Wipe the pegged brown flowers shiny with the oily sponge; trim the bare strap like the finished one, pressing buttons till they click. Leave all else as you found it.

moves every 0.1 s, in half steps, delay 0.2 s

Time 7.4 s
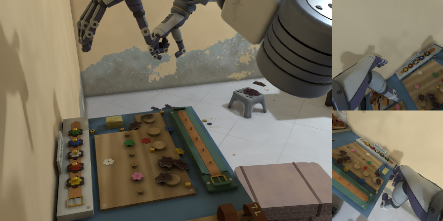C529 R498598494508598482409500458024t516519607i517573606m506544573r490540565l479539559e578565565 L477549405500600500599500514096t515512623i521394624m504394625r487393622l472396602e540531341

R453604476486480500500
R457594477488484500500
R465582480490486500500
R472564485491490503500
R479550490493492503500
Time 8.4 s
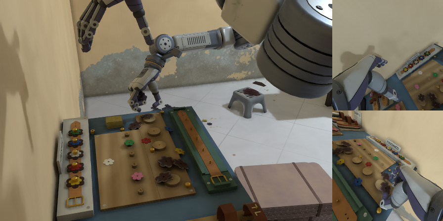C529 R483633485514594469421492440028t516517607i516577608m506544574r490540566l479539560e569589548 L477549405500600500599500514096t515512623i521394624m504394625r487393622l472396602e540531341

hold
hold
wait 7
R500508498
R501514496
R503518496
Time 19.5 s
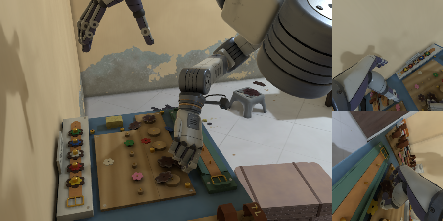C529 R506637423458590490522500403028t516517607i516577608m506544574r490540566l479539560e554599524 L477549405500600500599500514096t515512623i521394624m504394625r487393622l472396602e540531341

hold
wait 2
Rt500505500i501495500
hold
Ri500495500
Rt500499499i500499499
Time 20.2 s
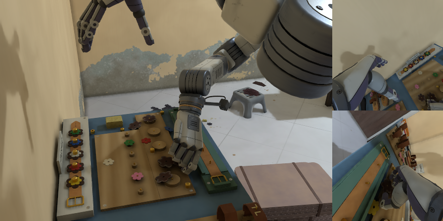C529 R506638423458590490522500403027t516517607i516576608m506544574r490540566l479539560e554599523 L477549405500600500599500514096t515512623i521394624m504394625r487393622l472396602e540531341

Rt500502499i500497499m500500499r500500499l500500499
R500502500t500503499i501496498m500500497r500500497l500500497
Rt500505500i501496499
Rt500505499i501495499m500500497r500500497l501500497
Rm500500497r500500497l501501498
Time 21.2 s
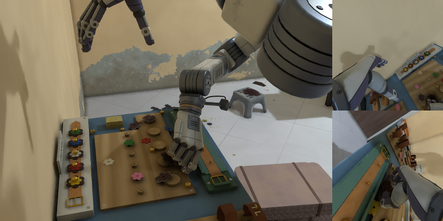C529 R506638423458590490522500403024t517520607i517573608m506544568r491540560l479540554e554599523 L477549405500600500599500514096t515512623i521394624m504394625r487393622l472396602e540531341

hold
hold
R500494500m500501498r500501499l500501499
R500488500
R495478503500502498500
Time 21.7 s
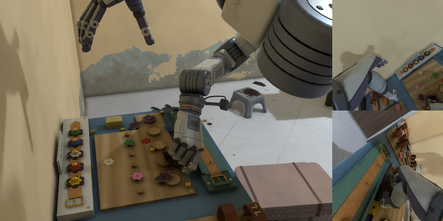C529 R506638423458590490522500403024t517520607i517573608m507544564r490541558l479541552e554599524 L477549405500600500599500514096t515512623i521394624m504394625r487393622l472396602e540531341

R492474511499504494500r500501499l500500499
R481476527500508490500
R470484546498512486500
R459490566499516482500
R450496579500520478500
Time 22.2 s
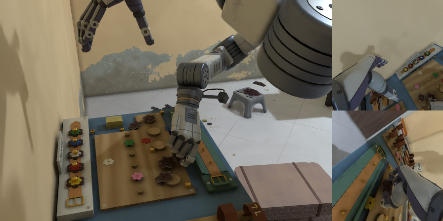C529 R505633425461592491520499402024t517520607i517573608m507545563r490542556l478541551e553597525 L477549405500600500599500514096t515512623i521394624m504394625r487393622l472396602e540531341

R445496588500522476500
R443496590500524474500
R448496583500522476500
R456498572501520480500
R467500553502514486500
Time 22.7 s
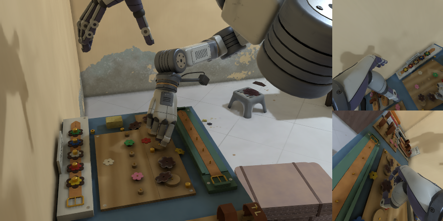C529 R494632445478597495502496400024t517520607i517573608m507545563r490542556l478541551e553591534 L477549405500600500599500514096t515512623i521394624m504394625r487393622l472396602e540531341

R475502540502510490500
R484502526501506492500
R489506516503504496500
R495506507
R498504502500502500500
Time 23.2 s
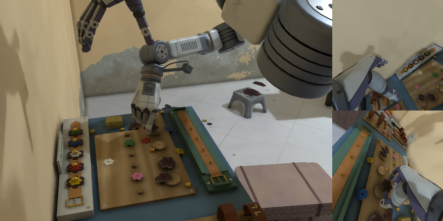C529 R486632459490600498490497401024t517520607i517573608m507545563r490542556l478541551e552587536 L477549405500600500599500514096t515512623i521394624m504394625r487393622l472396602e540531341

R500502500
hold
hold
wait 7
R505504505
R513506510
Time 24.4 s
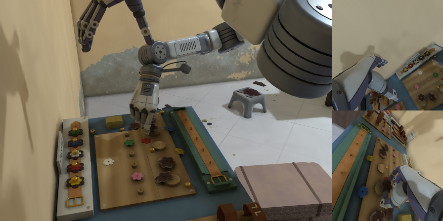C529 R485633460491600498488497401024t517520607i517573608m507545563r490542556l478541551e552587536 L477549405500600500599500514096t515512623i521394624m504394625r487393622l472396602e540531341

R514510512
R511512510
R507512505
R504512503
R500508502
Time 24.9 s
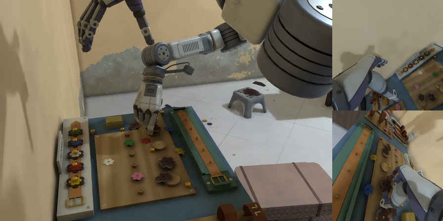C529 R488635462491600498488497401024t517520607i517573608m507545563r490542556l478541551e554587538 L477549405500600500599500514096t515512623i521394624m504394625r487393622l472396602e540531341

R498506502
R498504500
R498502498
R500502498
R502504498
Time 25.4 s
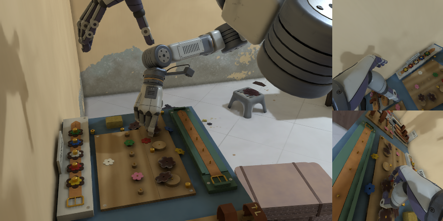C529 R488636462491600498488497401024t517520607i517573608m507545563r490542556l478541551e555588538 L477549405500600500599500514096t515512623i521394624m504394625r487393622l472396602e540531341

R502502500
hold
hold
hold
hold
Rt500502499i501497499
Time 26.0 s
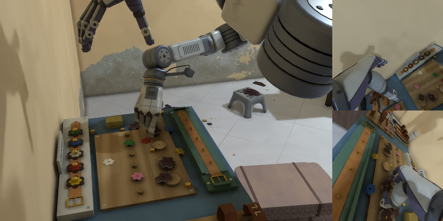C529 R488637462491600498488497401024t517520607i517573608m507545563r490542556l478541551e555588538 L477549405500600500599500514096t515512623i521394624m504394625r487393622l472396602e540531341

Rt499500500i500499500
Rt499498500i500502500
Rt499496500i499504500
hold
Rt500498500m500499505r500500503l500500503
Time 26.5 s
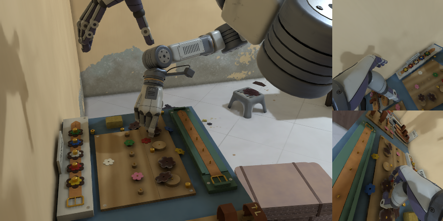C529 R488637462491600498488497401027t516518607i517575608m507545563r490542556l478541551e555588538 L477549405500600500599500514096t515512623i521394624m504394625r487393622l472396602e540531341

Rm500498507r500499504l500499503
Rm500498508r500498507l501498506
R500496500m500500506l501499504
R500488500m499501505r500499504l500500503
R502478490500502500500r500500502l500500502
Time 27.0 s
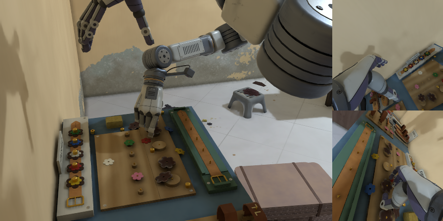C529 R488637462491600498488497401029t516516607i516577608m507543570r490540562l478540555e555588538 L477549405500600500599500514096t515512623i521394624m504394625r487393622l472396602e540531341

R506472475502506500500r500500502
R512474451504510501500r500500502
R520484428504514501500l500500501
R525492409506518501500
R527494397506520501500
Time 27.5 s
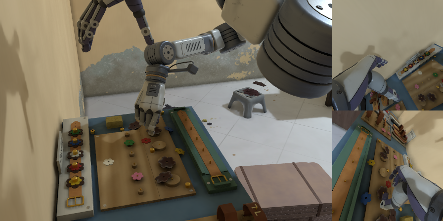C529 R490632455491600501483499401029t516516607i516577608m506544574r490540565l478540558e553588537 L477549405500600500599500514096t515512623i521394624m504394625r487393622l472396602e540531341

R527494397506520503500l501499501
R526496407506518503500
R521498422504514503500
R516500442504510501500
R510504461502508500500
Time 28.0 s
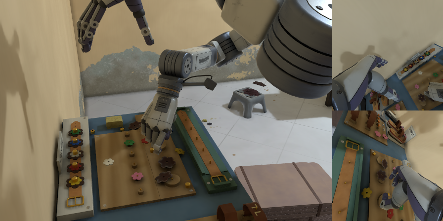C529 R496630430490599508467504406029t516516607i516577608m506544574r490540566l479539560e547595520 L477549405500600500599500514096t515512623i521394624m504394625r487393622l472396602e540531341

R506508479
R504510488500502500500
hold
R500504498
R500502500
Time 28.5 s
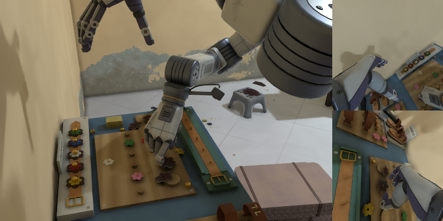C529 R498632424490599509463505407029t516516607i516577608m506544574r490540566l479539560e546597514 L477549405500600500599500514096t515512623i521394624m504394625r487393622l472396602e540531341

hold
hold
R500500500502512498500
R502504498505530493500
R503508494506534491500
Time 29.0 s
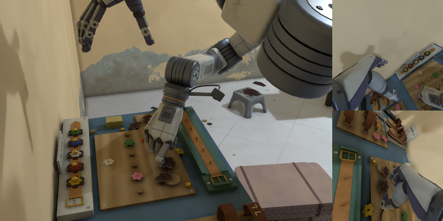C529 R498632424491599510461505408029t516516607i516577608m506544574r490540566l479539560e546597514 L477549405500600500599500514096t515512623i521394624m504394625r487393622l472396602e540531341

R501512496505522495500
R500512500
R500512502500500500500
R500512502
R500510500
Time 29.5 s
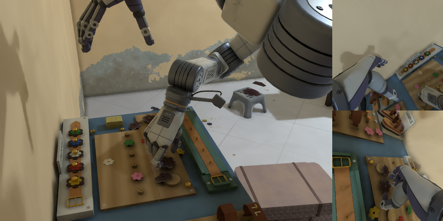C529 R498634423497599514447510416029t516516607i516577608m506544574r490540566l479539560e546599510 L477549405500600500599500514096t515512623i521394624m504394625r487393622l472396602e540531341

R500508500
R500506500
R500506500
hold
hold
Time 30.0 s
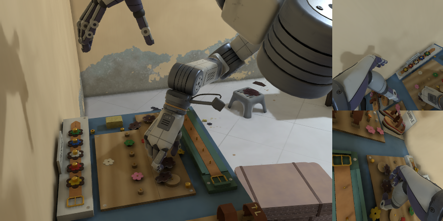C529 R498637424497599513447510416029t516516607i516577608m506544574r490540566l479539560e547600511 L477549405500600500599500514096t515512623i521394624m504394625r487393622l472396602e540531341

hold
Rt501505500i501495500
hold
Ri501495500
Rt500500499i500499499
Rt500502499i500497499m500500499r500500499l500500499
Rt500504499i501495498m501500497r500500497l500500497
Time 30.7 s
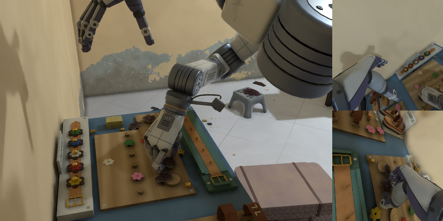C529 R498637423497599513447510416025t517519607i517574608m506544574r490540566l479539560e547600511 L477549405500600500599500514096t515512623i521394624m504394625r487393622l472396602e540531341

Rl501500497
Rt500505499m500500497r500500497
Rm500500497r500500497l501501497
Rm500500497
Rm500500497r500500497
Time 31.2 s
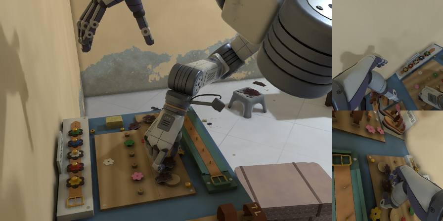C529 R498637423497599513447510416024t516519607i517573608m506544571r490540563l479539557e547600511 L477549405500600500599500514096t515512623i521394624m504394625r487393622l472396602e540531341

Rm500500497r500500497l500500498
R500496500
R498490500i500495499m500500497r500501497l500500498
R491486503496500499500
R487486506490500496500
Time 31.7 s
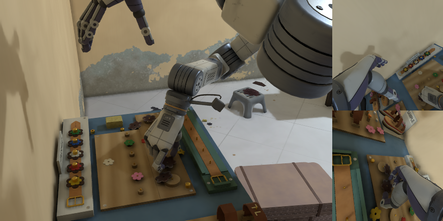C529 R498636423497599513447510416024t516519607i517573608m506544566r491540559l479540553e547600511 L477549405500600500599500514096t515512623i521394624m504394625r487393622l472396602e540531341

R481488507485500495500m500501498r499501499l500501499
R479490507483500495500
R483492505486500498500
R487494504490500498500r500502499l500501499
R494500501
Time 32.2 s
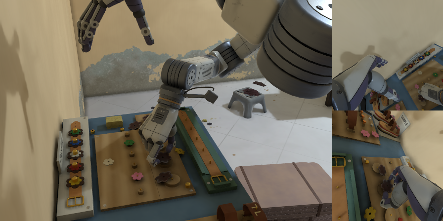C529 R495633424500600503447502415025t516519607i516574608m506545563r490541557l479541552e548599514 L477549405500600500599500514096t515512623i521394624m504394625r487393622l472396602e540531341

R496502501
hold
hold
hold
hold
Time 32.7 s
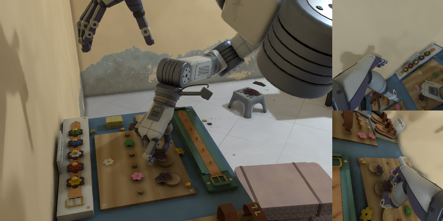C529 R493633425500600500447500415025t516519607i516574608m506545563r490543556l478542551e548599514 L477549405500600500599500514096t515512623i521394624m504394625r487393622l472396602e540531341

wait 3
R508502501
R516506503
R520510503
R517512505
R512512504
R506512501
R502510500
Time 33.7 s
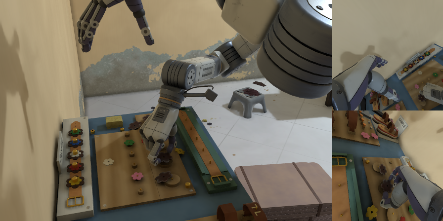C529 R497634425500600500447500415025t516519607i516574608m506545563r490543556l478542551e550600516 L477549405500600500599500514096t515512623i521394624m504394625r487393622l472396602e540531341

R500508502
R498504500
hold
R498502498
R500502498
